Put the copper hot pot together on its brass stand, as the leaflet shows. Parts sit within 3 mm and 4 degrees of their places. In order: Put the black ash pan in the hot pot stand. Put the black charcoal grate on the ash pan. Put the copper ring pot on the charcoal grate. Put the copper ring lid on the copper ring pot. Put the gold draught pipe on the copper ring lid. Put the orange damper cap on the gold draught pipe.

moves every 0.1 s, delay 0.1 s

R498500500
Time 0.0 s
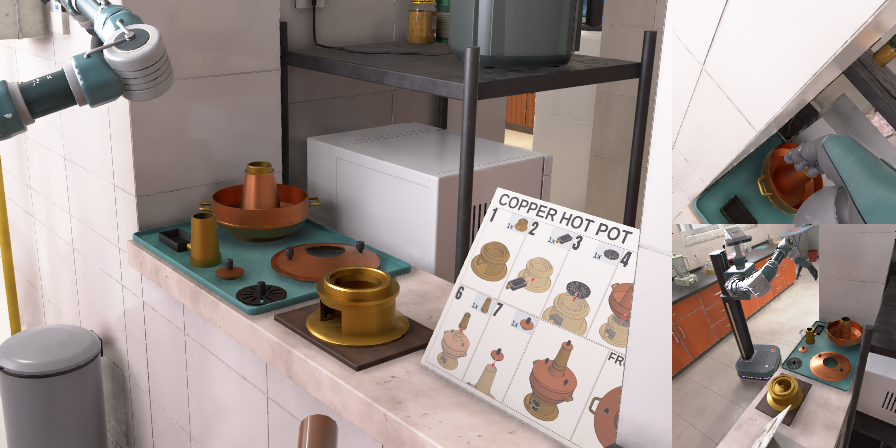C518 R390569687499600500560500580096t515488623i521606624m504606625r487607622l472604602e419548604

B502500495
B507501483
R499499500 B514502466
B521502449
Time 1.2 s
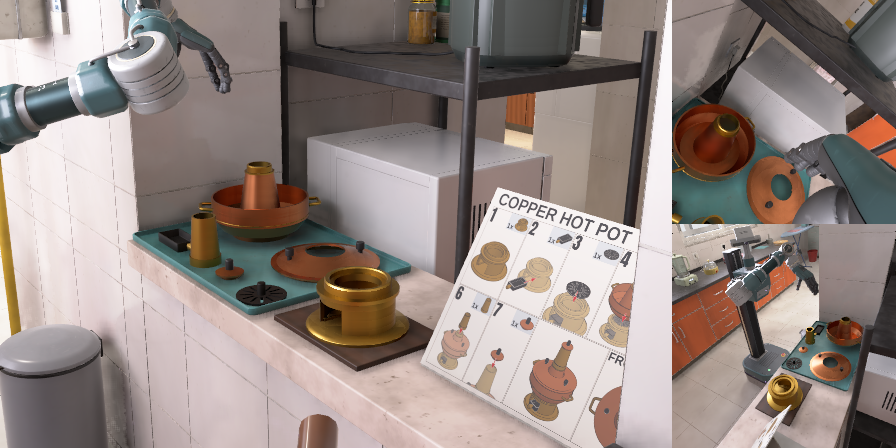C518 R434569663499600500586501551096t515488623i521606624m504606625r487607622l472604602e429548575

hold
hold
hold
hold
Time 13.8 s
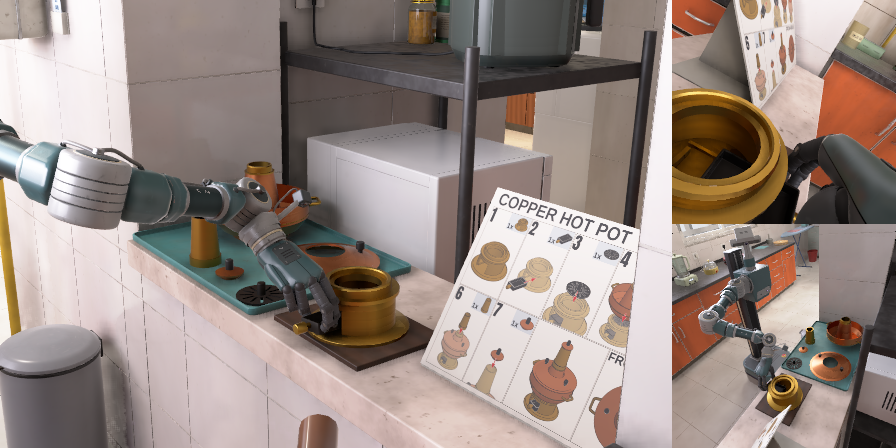C518 R492649575526596500558484420046t515516624i524577625m506577625r490543556l478542551e416581534

R498500502501500500500
R499500501503500502500
R499501499506500504500
R500501498508500506500
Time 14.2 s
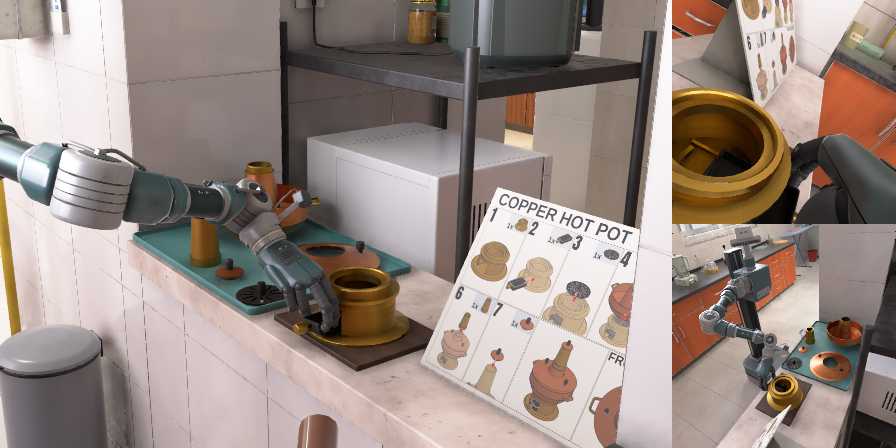C518 R492649576524597503558488419046t516516624i524577625m506577625r490543556l478542551e416581534

R500501498508499505500
R500500499506500504500
hold
hold
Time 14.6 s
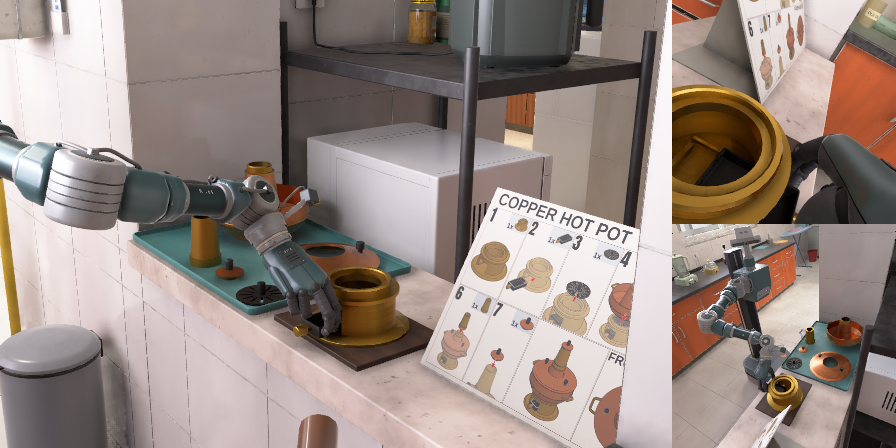C518 R492650575518598511558499419046t516516624i524577625m506577625r490543556l478542551e414581532

hold
R499499500
Rt502522496i499489499m500489498
Rt500508499i500496499m500496499
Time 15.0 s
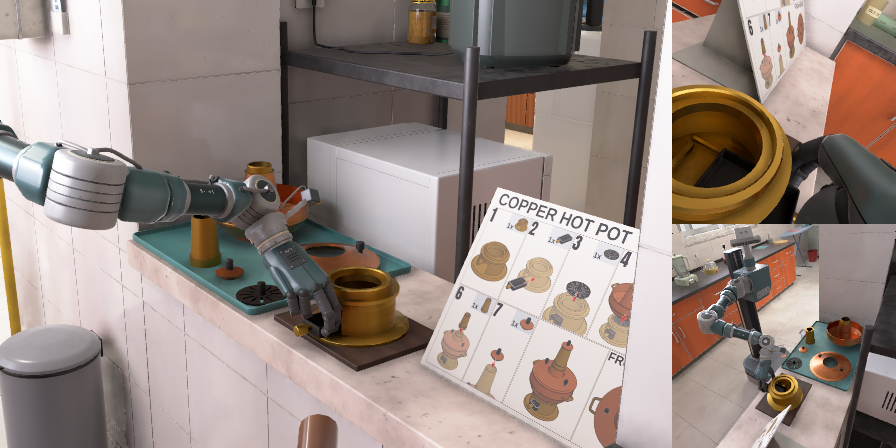C518 R492650575518598511558498419046t516516624i524577625m506577625r490543556l478542551e414581532

Rt500499500i500501500m500501500
Rt500499500i500501500m500501500
R498498500t500498500i500502500m500502500
R494499496t500498500i500502500m500502500
R487499491t500494500i500505500m500506500r500499501l500499501
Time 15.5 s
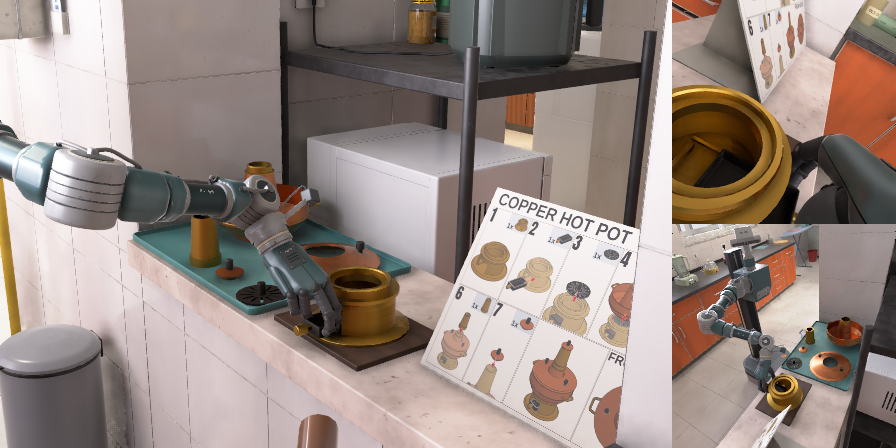C518 R492650575518598511558498419051t516513624i524580625m506579625r490543556l478542551e414580531

R477501483t499493500i500507500m500507500r500499502l500500503
R470501479t499495500i500505500r500498506l500499504
R470501482t499498500r500499504l501497504
R474500492r500499507l501498505
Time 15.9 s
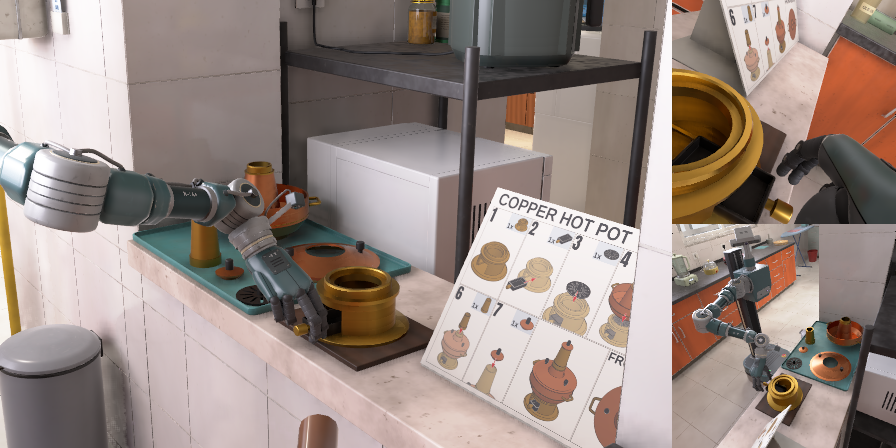C518 R483650569519598511558498419064t515507625i524586625m506586625r490541560l478541554e407579523

R478500507r500499505l501499503
R481500519e504498503
R492499522l500500502
R503499519r500500501
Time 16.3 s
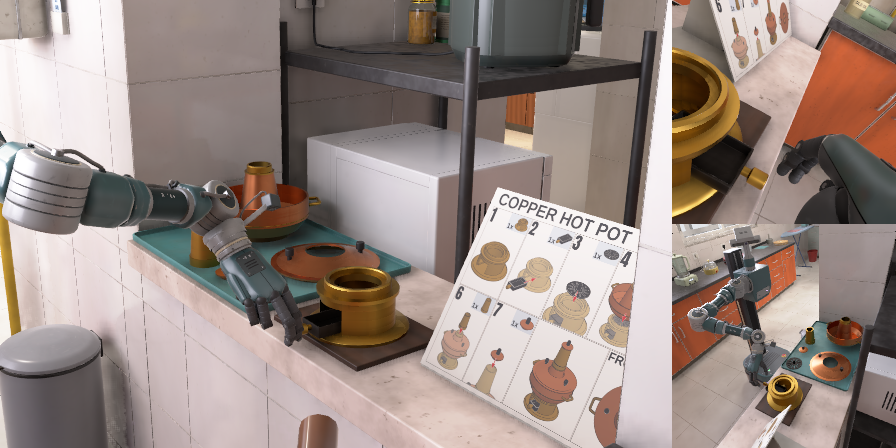C518 R474650572519598511558498419064t515507625i524586625m506587625r490540565l479539558e407578523

R511500515
R514499513
R512499510
R508499507
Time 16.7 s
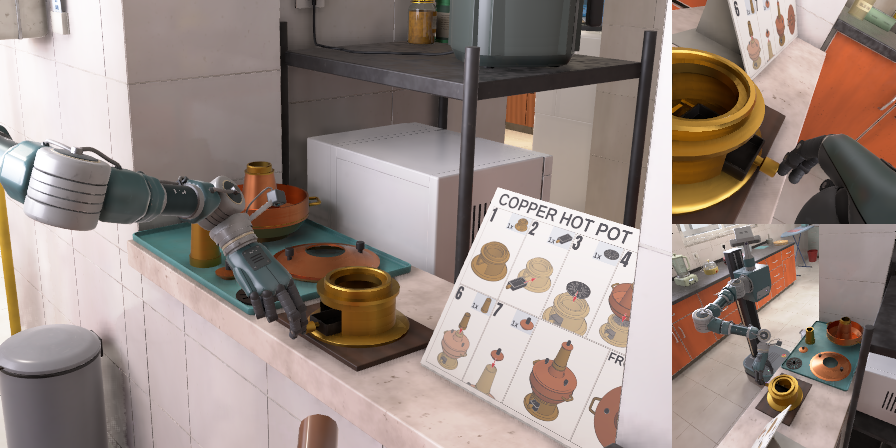C518 R479650578518598511558498418065t515507625i524586625m506587625r490540566l478539560e412579528

R503499503
hold
hold
hold
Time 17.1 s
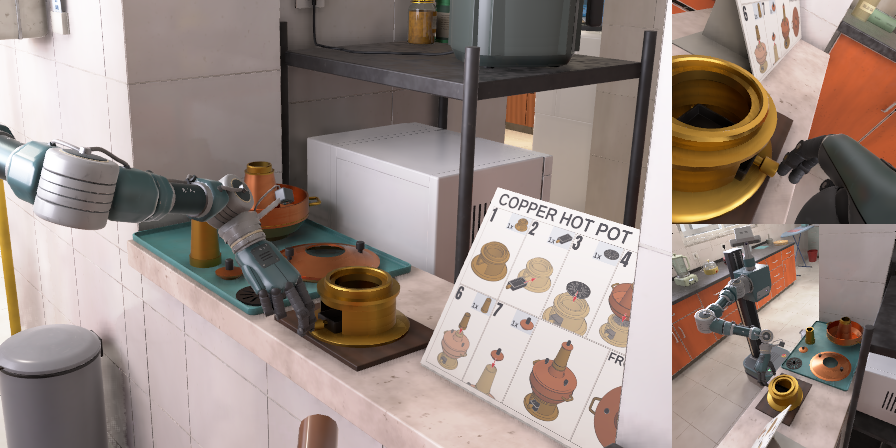C518 R481650579518598511558498419064t515507625i524586625m506587625r490540566l478539560e412580529

R499499501t500498500i499503501m500495499
Rt500493501i498510501m499479490
Rt500486500i496515500m499464472
Rt500484498i494515498m500464460
Rt500488498i493510498m502478461
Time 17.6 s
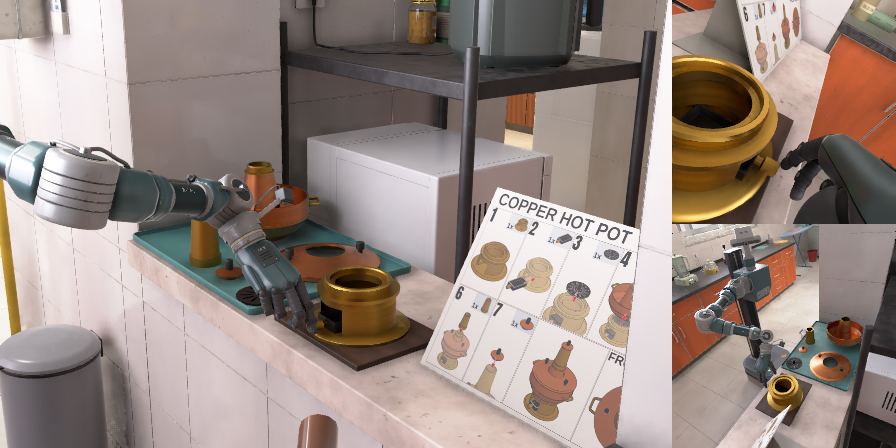C518 R481650579519598511558498419067t515494625i520601626m505551599r490540566l478539560e412580529

Rm502492477
Rm500497492
Rm500500496
R499498500t500502501i500497501
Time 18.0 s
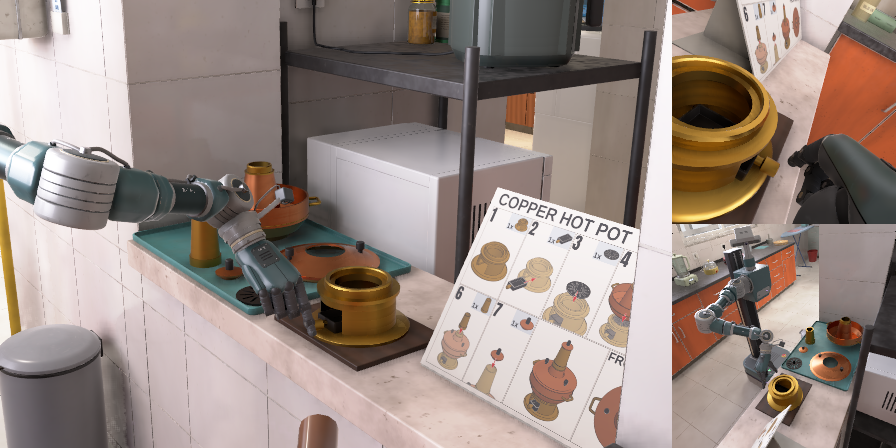C518 R481650579519598511558498419071t515488623i515604624m506543577r490540566l478539560e412580529

R498493499t500508501i500492501
R497486498t500513501i500488501
R493481496t500513501i500490500
R490479494500499500500t500510501
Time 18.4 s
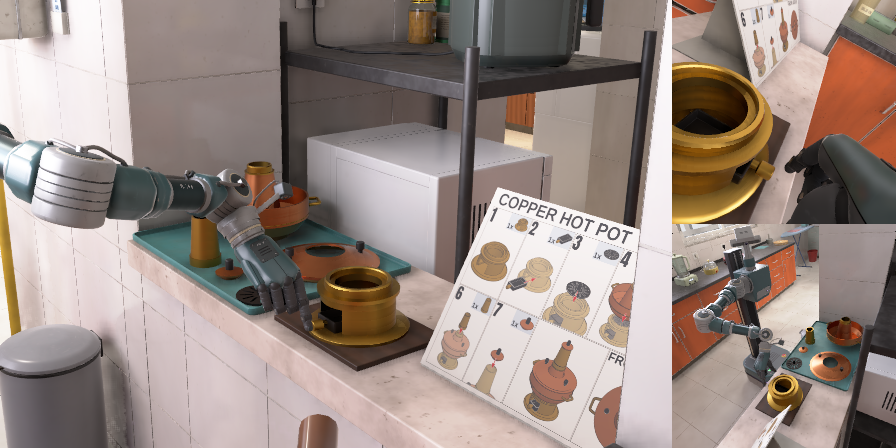C518 R480646578519598511558498419054t515499625i515592626m506544574r490540566l478539560e411579528

R491477497500496501500i500493499
R494476503499493502500t500502498i500489500
R496474513498488502500t500507499i500488500
R494475521497484502500t500509499i500489500
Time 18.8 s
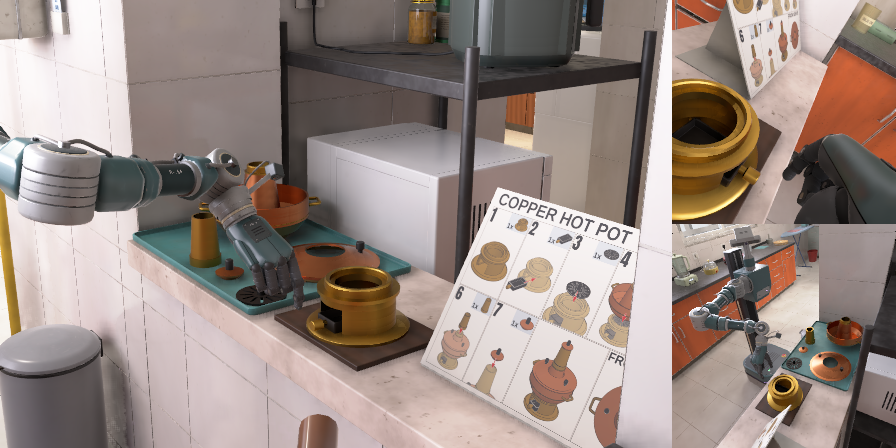C518 R477637579515598512565499424041t515506625i515581626m506544574r490540566l478539560e408576525

R492478527497481502500t500510500i500495500
R490484531497480503500t500505500i500499500
R489490534497480503500t500506500i500492499m500500499r500500499l501500499
R489494536497480503500t500499500i500498500m500500501r499500500l501500500e510495510
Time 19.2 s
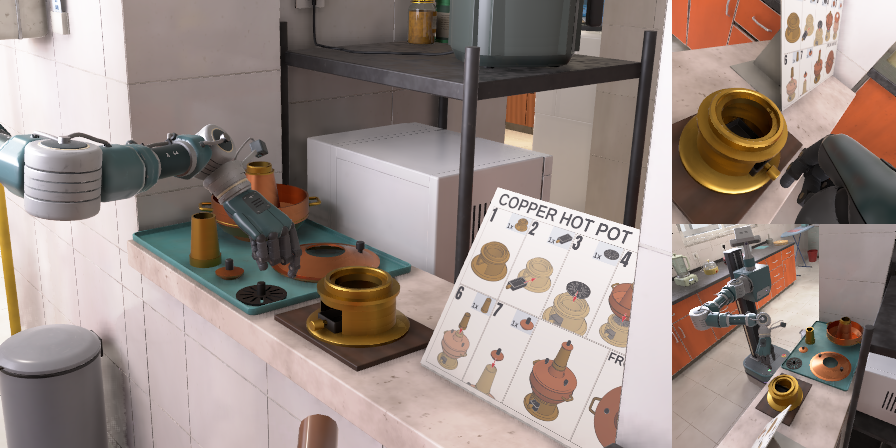C518 R474630591509599511583499444029t515515624i515575625m506544574r490540566l478539560e410575527

R489497536497480502500t500504500m500500501r499500500e510496512
R489499536496480502500t501507499i501496499m500500499r500500499
R488504535496480501500t501516498i502485497m500500497r500500497l500500498
R488506535496480501500t500501500i500501500m500500499r501500500l500499500
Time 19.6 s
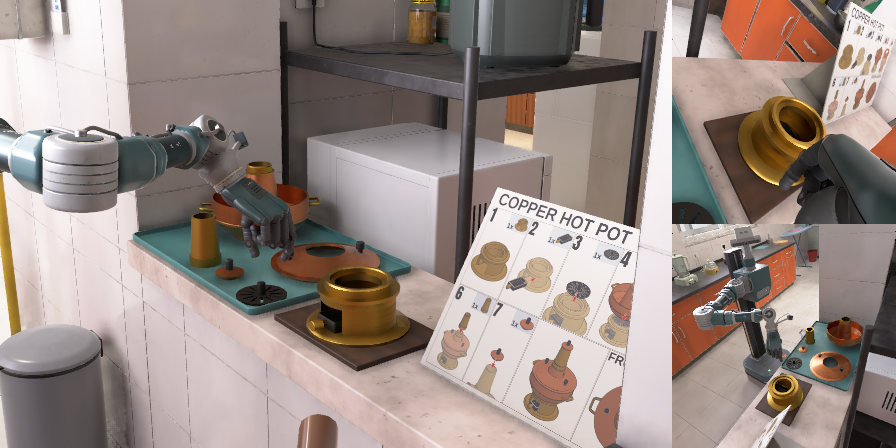C518 R470630605503600507595499470018t516522624i516568624m506543573r490540565l479539559e415575532

R488509533496480501500m500500501r500500501l500500501
R489511532496480501500t499493501m500500502l500500501
R491515527497482500500
R493516522497484500500
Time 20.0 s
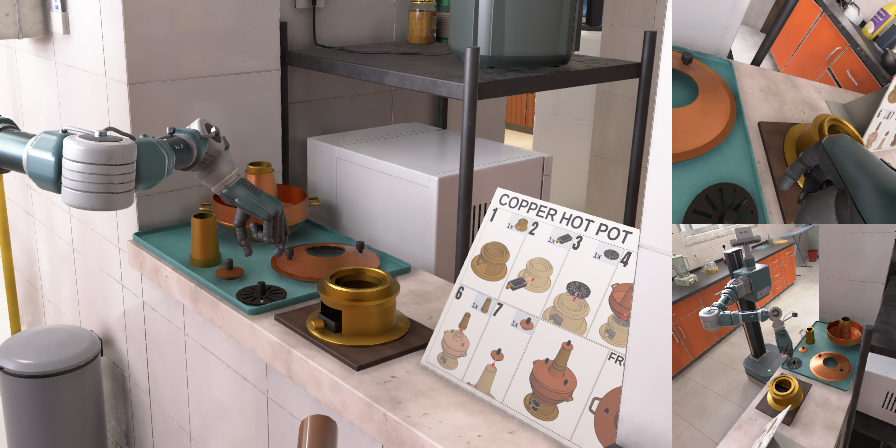C518 R466635617500600502600500496024t515519624i516573625m506543574r490540566l478539560e419577538

R495515514498488500500
R497511507499492500500
R498506502500496500500
hold
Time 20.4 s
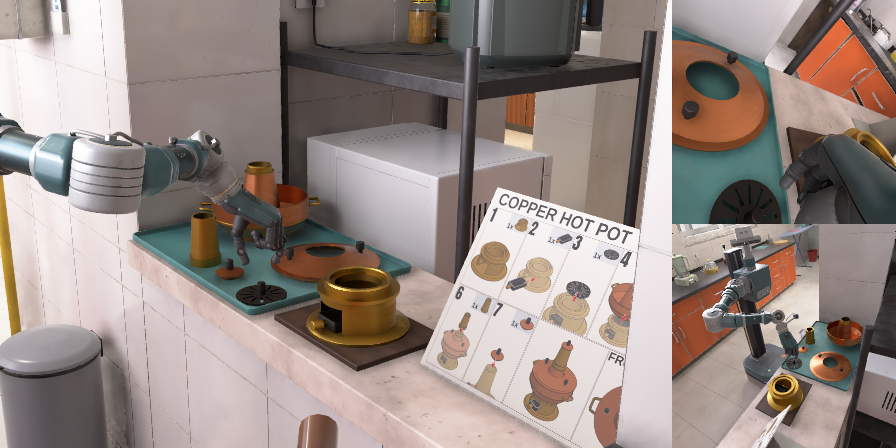C518 R465640621500600500600500509024t515519624i515574625m506543574r490540566l478539560e420578539

hold
R499505500t500504500i499498500
R499512500t500506500i499496500
R499521501i500496500e502503504
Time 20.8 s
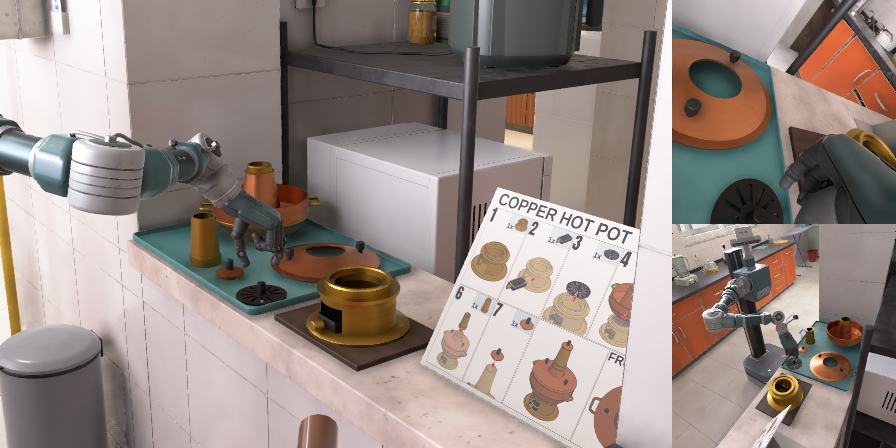C518 R465642621500600500600500509021t515522624i515572625m506543574r490540566l478539560e420579540

R499525501t500504500i500495500e502504504
R500523501t501504499i501495499e502506505
R499518500t501515496i502485496m500500498r500500498l501500498e500508501
R499509500t500502500i500498500m500501500r501500500l501500500
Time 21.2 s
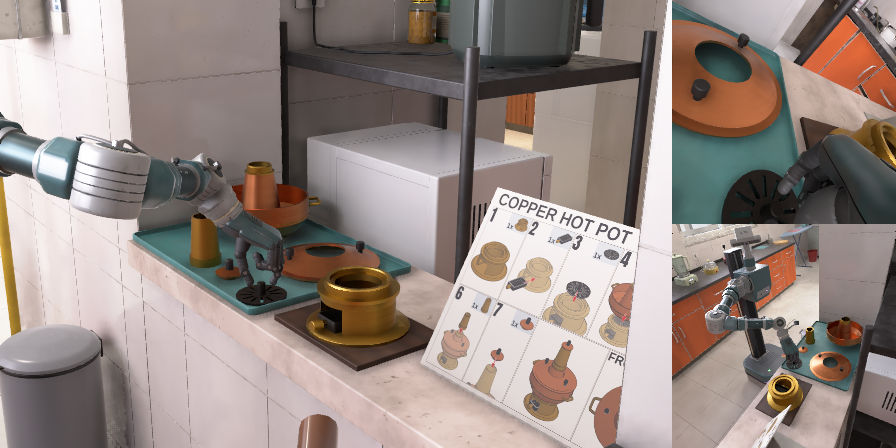C518 R465651621500600500600500509010t516529623i516565624m506543574r490540566l478539559e421581541

Rt500509498i501491498m500500498r500500498l501500499
Rt501515495i502486495m500500497r500500497l500500497
Rt499495501i499505501m500500501r500500501l500500501
Rt499491502i498509502r500500502
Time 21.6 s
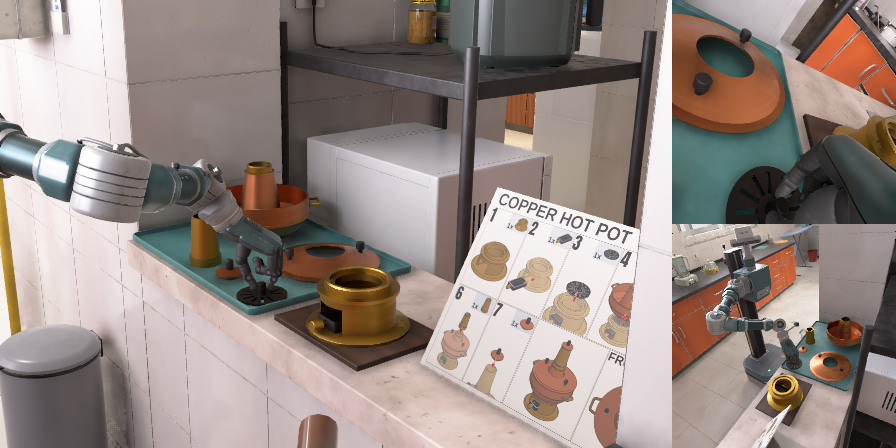C518 R465652621500600500600500509003t516533623i516560623m506544571r490540563l479539557e421582541

R499496500t499488502i498512502m500500502r500500502l500500502
R499490500t500493501i499507501m500500501r500500501l500500501
R499482500t500498500i500502500
R499474500i500499500
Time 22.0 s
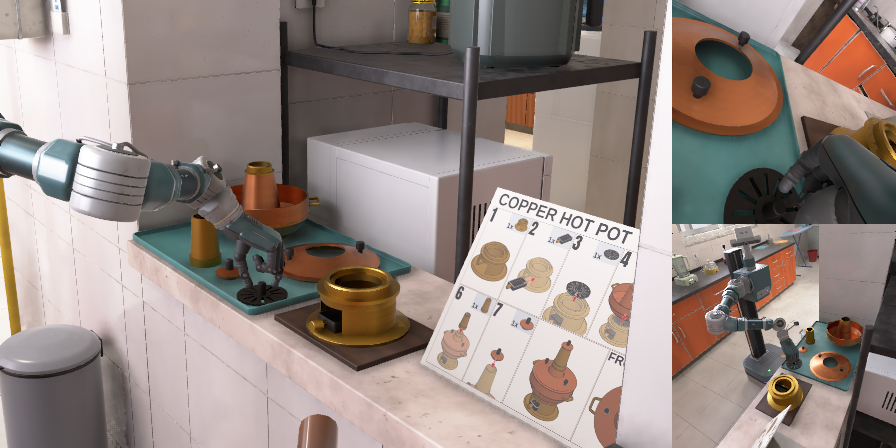C518 R466649621500600500600500509019t515523624i515571626m507544574r490540566l479539560e420581541

R499473500499500500500
R500476500i500499500
R499486500
R499493501
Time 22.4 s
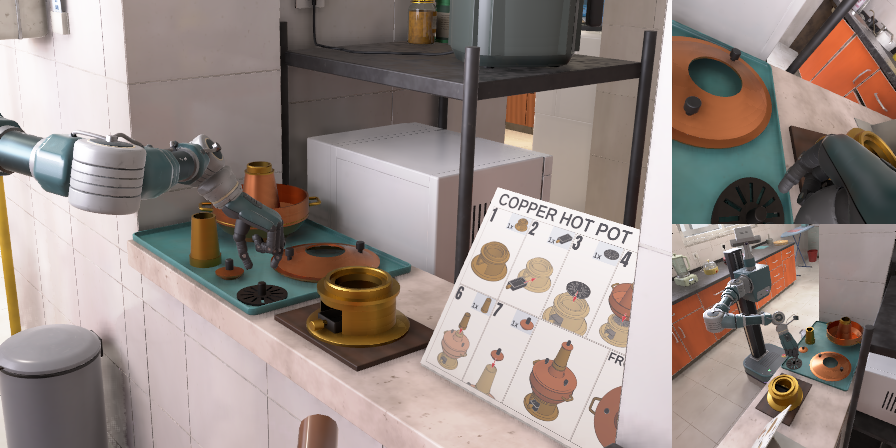C518 R466640621500600500600500509018t515524624i515570625m507544574r490540566l479539560e420578540

hold
hold
hold
R499503500500499499500t500502500i500498500
R499507500t501506499i501494499l500500499
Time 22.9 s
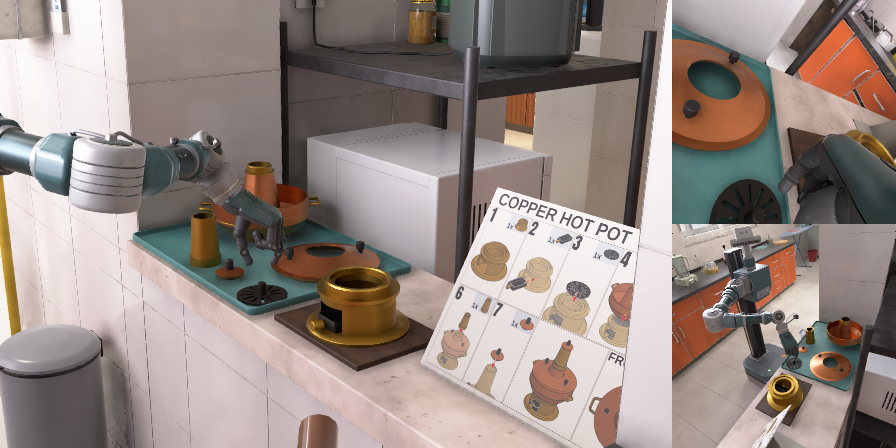C518 R466640621500600500600500509018t515524624i515570625m506544574r490540566l479539560e420578540

R499514500t500502500i500498500l501500500
R499519500t501506499i501494499m500500499l500500499
R500522500t500499500i500501500m499500500l501500500
R499521500e501504502
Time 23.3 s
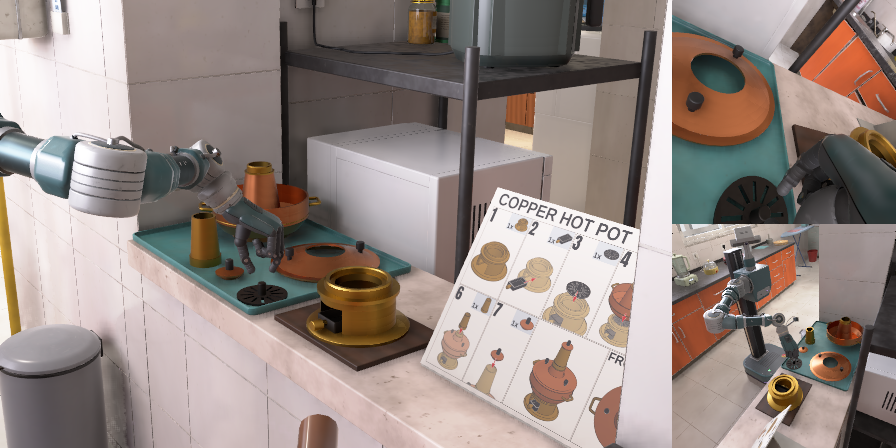C518 R466646621500600499599500510011t515529624i516565625m507544574r490540566l479539559e420581540

R499515500i499503501m500500501
R499510500
R499505500
hold
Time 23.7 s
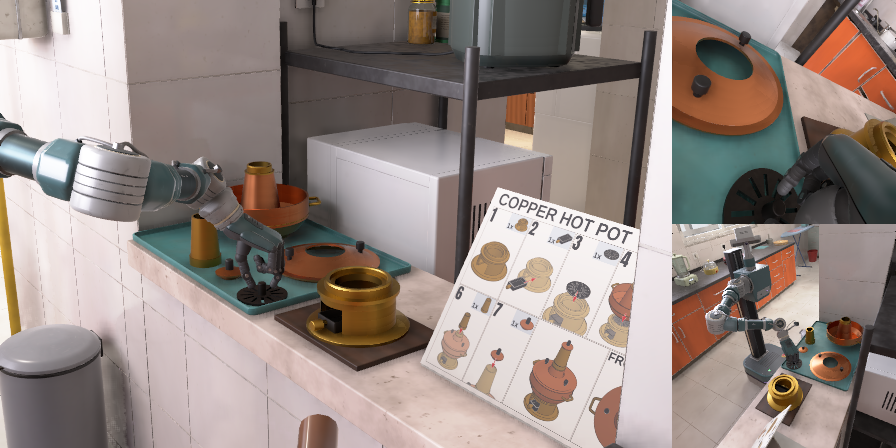C518 R466652621501600499599500510014t515527624i515568626m506544574r490540566l479539559e421581541

hold
Rt500501501i500495500
R499500501t500504501i501493500
hold
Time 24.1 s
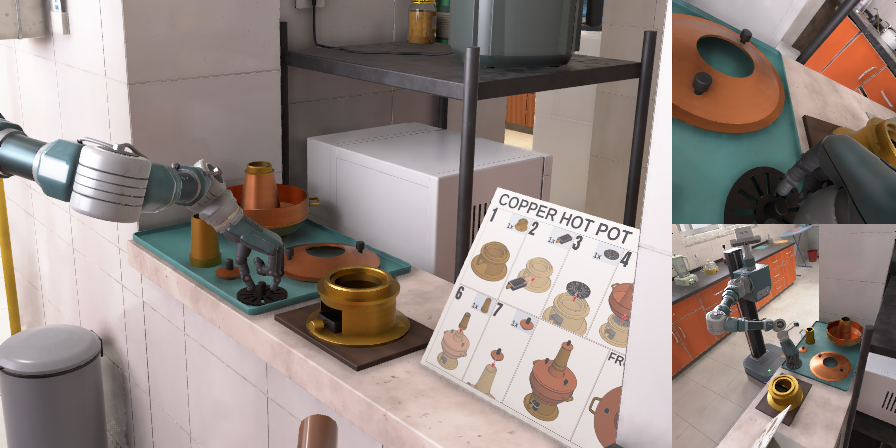C518 R466652621501600500599500510011t515528625i515564626m506544574r490540566l479539559e421582541

Rt500506500i501493500
Rt500506500i500493500
Rt500504500i500493500
Rt500505498i500495498
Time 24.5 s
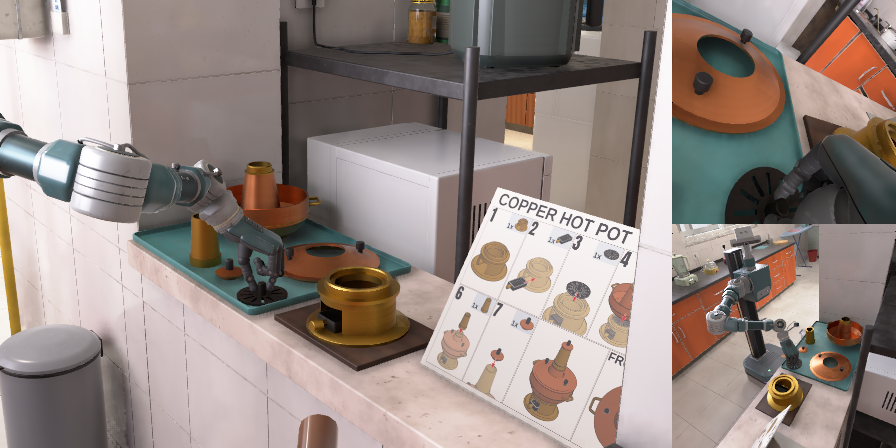C518 R466652621501600500599499510005t515531625i515559627m506544574r490540566l479539559e421582541

Rt501511496i502489495m500500497r500501498l500501498
Rt501518494i503483493r500500497l500500497
R499498500t501519494i503482493m500500497
R499493500m500500497r500500497l500500497
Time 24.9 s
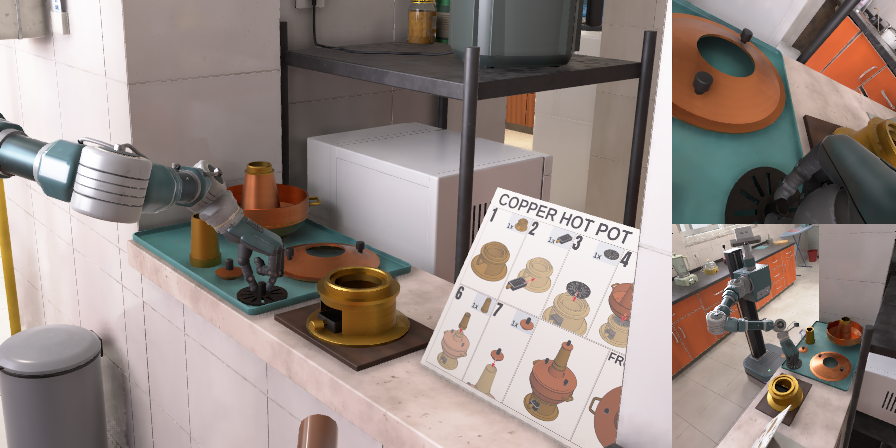C518 R466652621500600499599500510003t515533624i516558626m506544572r491540563l479539557e421582541

R499487500i503482493m500500497r500500497
R500477499m500500497l501501498
R502468497t502518494m500500497r500500497l501501498
R510459492
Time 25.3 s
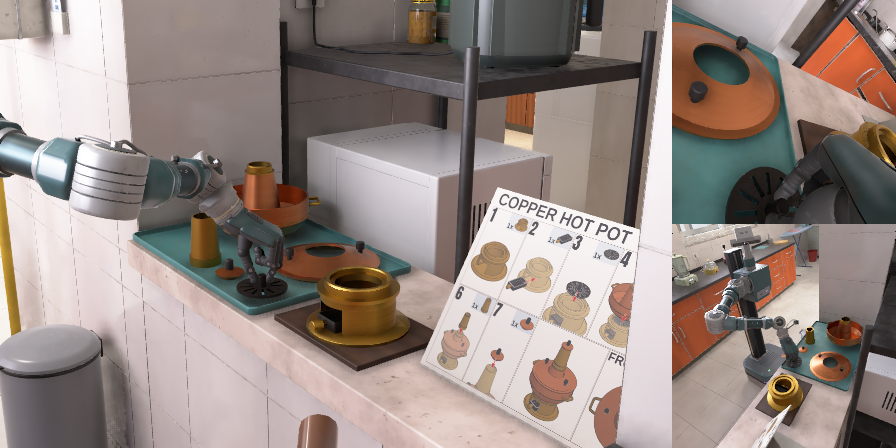C518 R466645620501600500599500510003t515533624i516558626m507544568r491540560l479540554e420579540

R517456487m500500497r499500497l500500498
R526458480
R531463476m500500497r499501498l500501498
R536469472e494489489
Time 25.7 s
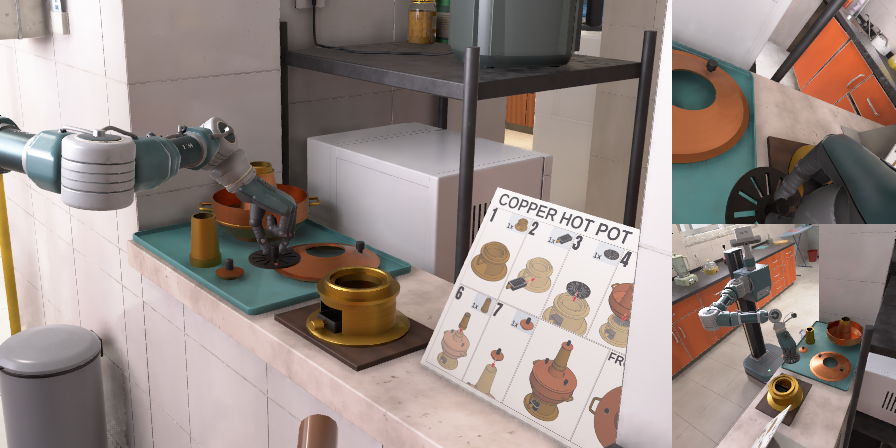C518 R476629613500600499599500510003t515533624i516558626m507544565r490540558l479540552e417575535

R538474471e495491492
R539480469m500501498r500502499l499501499e496495495
R540484469e498498498
R542490468e500498501
